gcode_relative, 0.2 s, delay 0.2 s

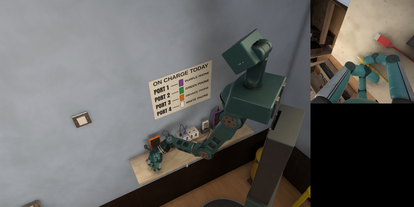R 532 139 6, 25 41 -88, -45 -75 -48, 21, tips 0 30 107, 11 6 137, -12 7 137. Base. Camera -116 713 1285, 51 -57 -65, -81 -58 -12

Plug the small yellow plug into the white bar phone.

G91 G1 X-3.7 Y-2.1 Z22.4 A0.0 B0.0 C0.0 S5.7
